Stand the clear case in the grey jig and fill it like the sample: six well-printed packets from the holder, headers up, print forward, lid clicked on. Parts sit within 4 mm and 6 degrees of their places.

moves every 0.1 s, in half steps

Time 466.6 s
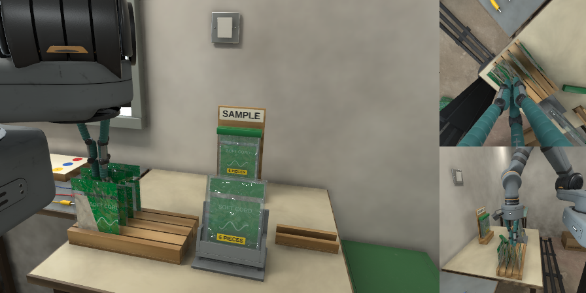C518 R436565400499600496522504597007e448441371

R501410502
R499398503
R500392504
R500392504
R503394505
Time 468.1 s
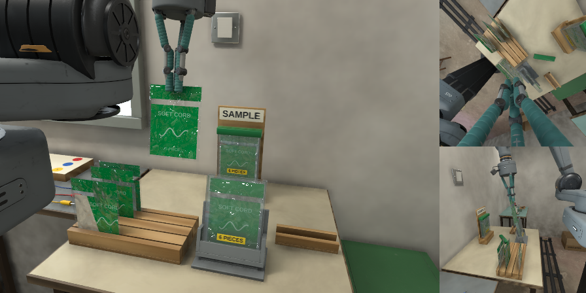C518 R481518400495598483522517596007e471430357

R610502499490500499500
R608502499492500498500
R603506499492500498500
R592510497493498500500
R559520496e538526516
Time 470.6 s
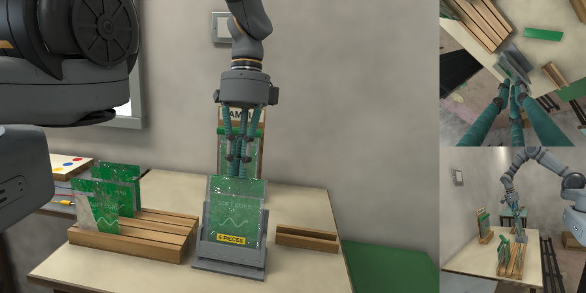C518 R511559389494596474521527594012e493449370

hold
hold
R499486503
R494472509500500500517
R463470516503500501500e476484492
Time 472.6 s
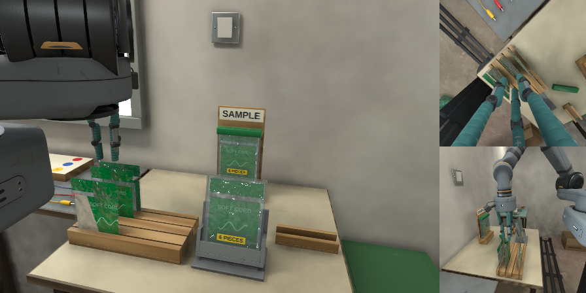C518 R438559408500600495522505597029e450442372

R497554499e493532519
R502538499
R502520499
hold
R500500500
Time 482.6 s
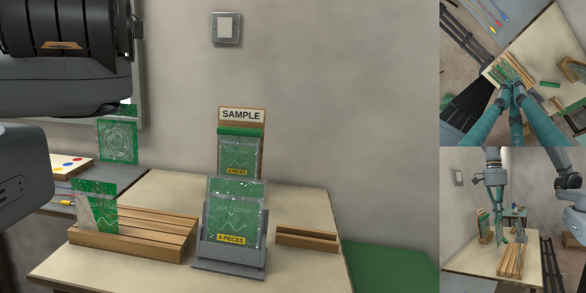C518 R440528418499600496519504598007e454435367

R536412497497456502500
R557444490495432503500
R573476485494414506500
R579494483494406509500
R581500482494404509500
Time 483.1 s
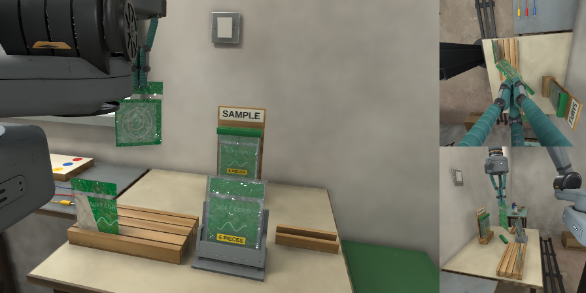C518 R458518414497600491448507585007e461431363

R580502481496404509500
R578502482496404509500
R578502482496404512500
R579502483497404514500
R579504483497404514500
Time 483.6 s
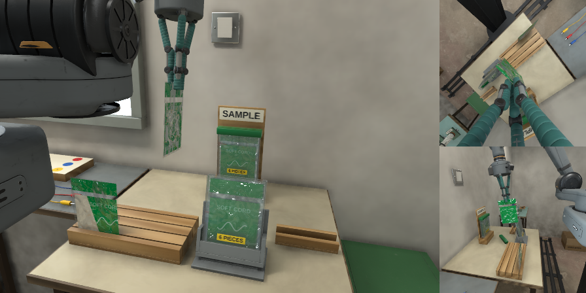C518 R480518409496599485401498511007e470432363

R578502482495404515500
R578502482496404517500
R578502485497404518500
R579502483498404520500e540522511
R578504482498406520500e541524512
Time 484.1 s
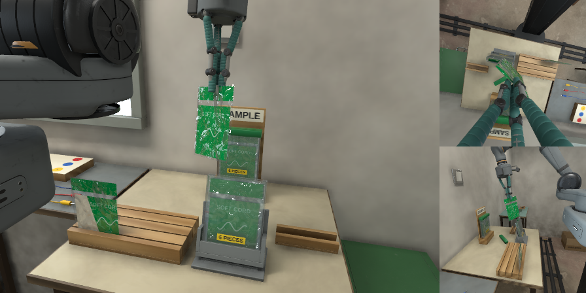C518 R501519403494597478432480430007e480436366

R575506481498410520500
R567510482498418520500
R543520485499446513500
R520528490500474504500
R504518495
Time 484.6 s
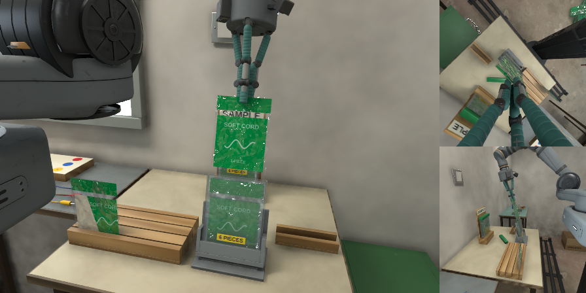C518 R513523399494596474478473406007e488441368

hold
hold
R500500500
R500502500
R499508498498498501500
R498514497
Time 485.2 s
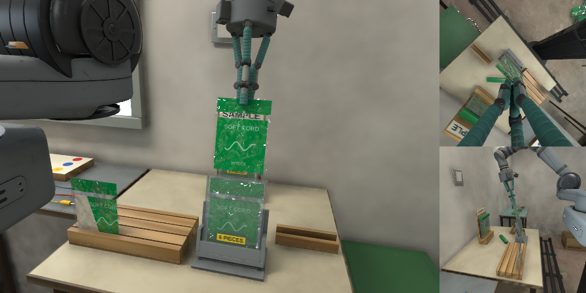C518 R513524399494596474479473406007e488441368

R496518493
R496520490
R498522489
R498528489
R498546489
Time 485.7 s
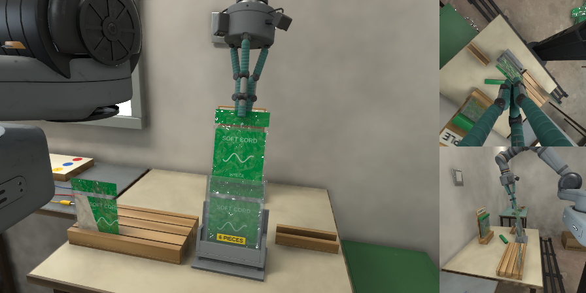C518 R512530397494596474479473406007e488441367

R499562484
R497574480
R497580480e514530496
R497580480e512528497
R497574480e511524503
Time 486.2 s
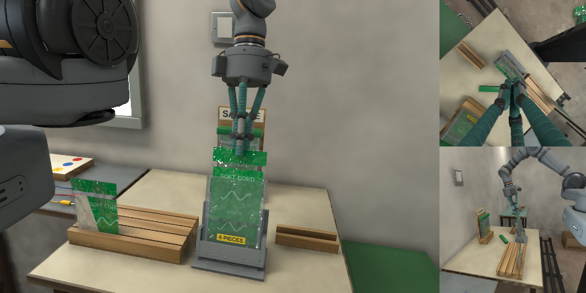C518 R512551391494596473479472406007e492448368

R497554488e508520502
R499534494502500499514
R500516496502500499505
hold
hold
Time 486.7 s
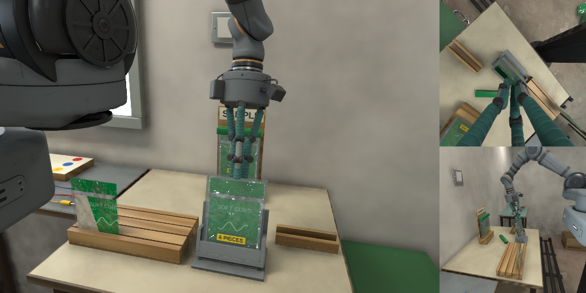C518 R511559389495596474479473406012e493451368

hold
hold
R500486504
R502474515501496502540
R501470539509478504540
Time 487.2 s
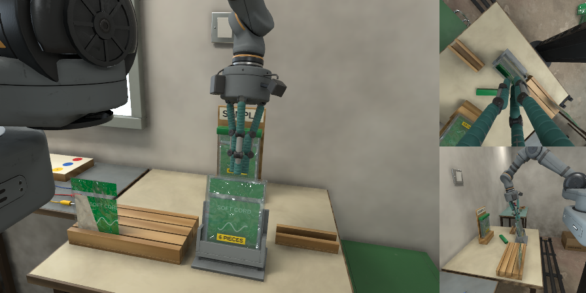C518 R511557390494596474479474406012e492450368

R499474567518460506540
R500484587522444505540
R500500594525436503536
R499528588524440501500
R498554577522448501500
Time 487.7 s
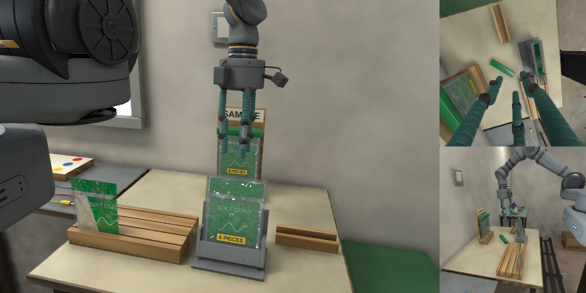C518 R511555413499600492530493405052e490451373

R500576552514466500500
R501590528509482499500e510558520
R502598511
R500598500
R500596500
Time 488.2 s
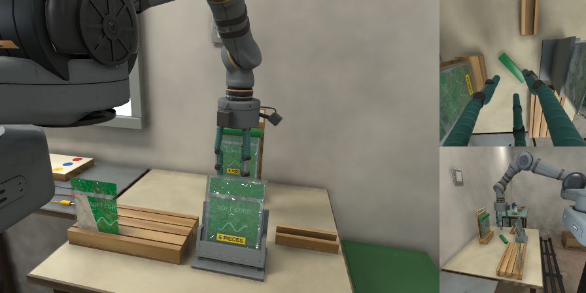C518 R511579420499600499546499411062e493467381

R500588500
R502566499502500499500
R501542497
R499518498
R500504500
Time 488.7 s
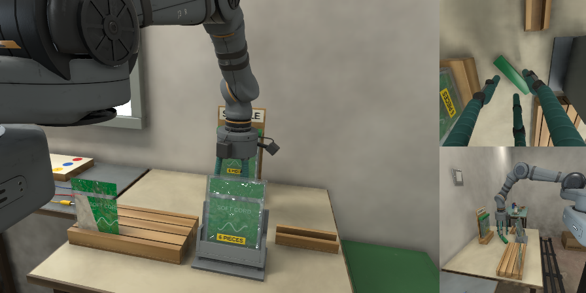C518 R511595420499600499546499411062e494477385

hold
hold
R500508500
R500518500
R500532500
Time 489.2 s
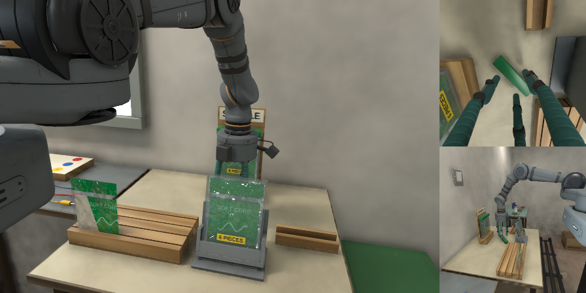C518 R512597420500600499546500411062e495479385

R500538500
R500532500501502497500
R501522502
R500510500
hold
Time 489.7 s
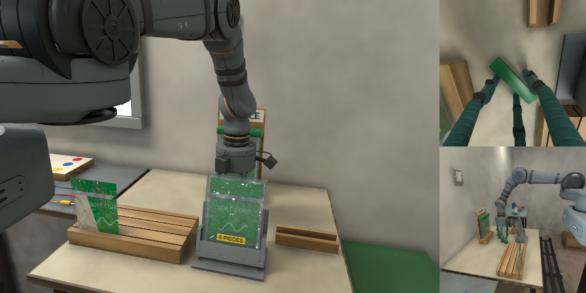C518 R512604420501600500545499411062e495484387

hold
R500500500500500500466
hold
hold
hold
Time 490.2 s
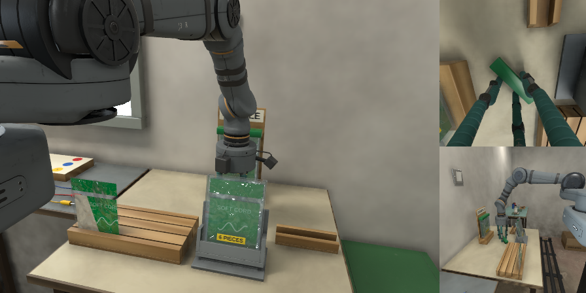C518 R512604420501600500545499411044e495484387

hold
hold
hold
hold
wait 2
R500484500
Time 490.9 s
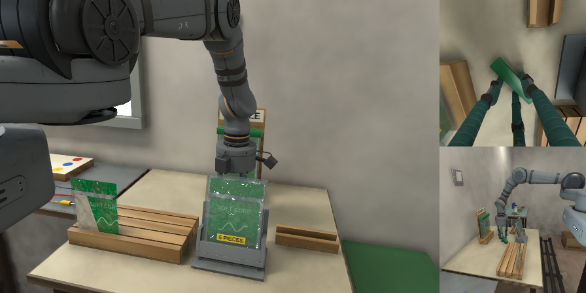C518 R512604420501600500545499411043e495484387

R499464498
R499434498
R499410498e491436475
R500398500
R500396500
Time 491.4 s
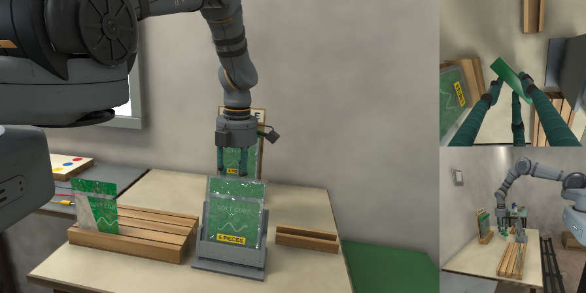C518 R512585420501600501545500411042e493469381

R499394498
R499394494497504502500
R500400477492516503500
R500410458485532502500
R502438428478554502500
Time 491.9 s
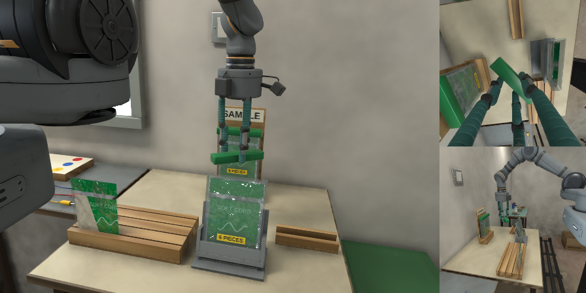C518 R512557415500600496534496406042e490451373

R503470406471570499500
R501496403470570497500e511500484
R501510415473560495500
R500522443482536497500
R497528473490514499500
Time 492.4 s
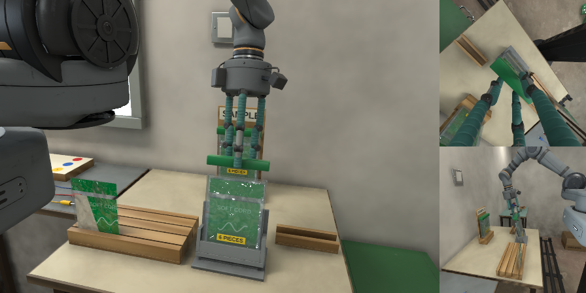C518 R512555393494597476481475405042e492450369

R498522489
R499508498
hold
R500498500502502499500
hold
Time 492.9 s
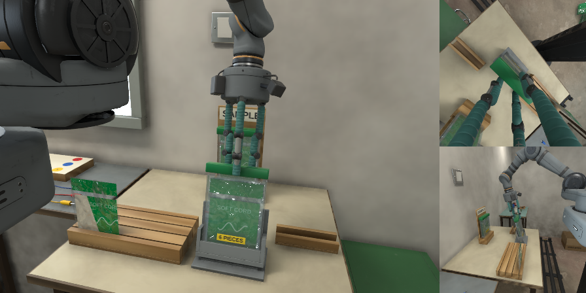C518 R511558392494596474479474406042e493451370

R500500500500500500500
hold
R502504499
R502508499
R502510499
R501510497
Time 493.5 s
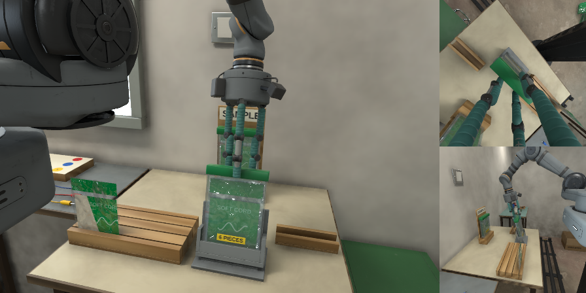C518 R512559392494596474479474406042e493452370

R501510497
R499508498
R499508498
R500510496
R500510496
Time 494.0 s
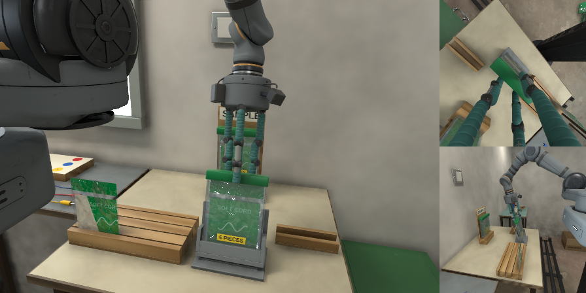C518 R512562391494596474479474406042e493453370

R499510498
R499510498
R498510497
R500514496
R499518494
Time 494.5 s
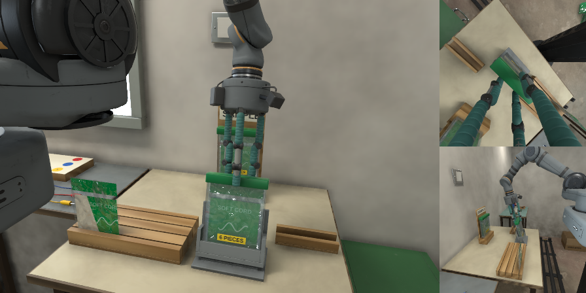C518 R511563391495596474479474406042e494454371

R499520494
R501500502500500500500
R500500500
hold
hold
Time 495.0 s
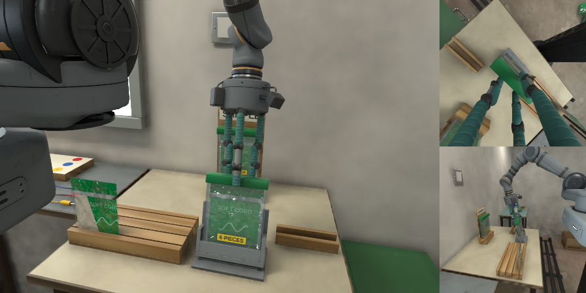C518 R511563391495596474479473406042e493453371

hold
hold
R500500500500500500515
hold
hold
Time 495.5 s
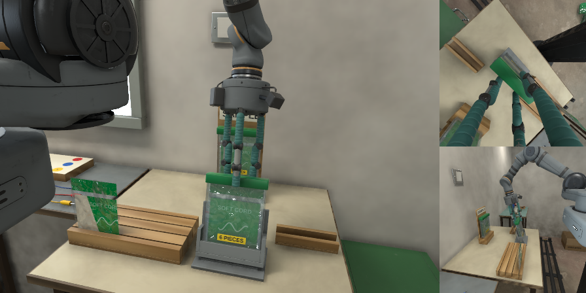C518 R511563391495596474479473406047e493453371

hold
hold
hold
R500500500500500500517
R499488503
R501472506
